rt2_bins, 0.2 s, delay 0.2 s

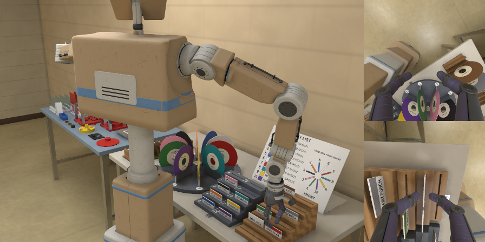R 158 -496 88, 4 -2 -100, -94 34 -5, 18, tips 0 -18 146, 0 17 146. L 266 416 311, -5 -3 -100, 82 58 -6, 52, tips 0 34 146, 0 -34 146. Base. Camera -1020 -877 880, 79 53 -31, 55 -83 -1

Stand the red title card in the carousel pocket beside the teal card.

0 128 129 120 128 128 128 252 128 131 128 128 126 128 128 128 128 128 128 128 149 128 128 128 128 128 128 128 128 128
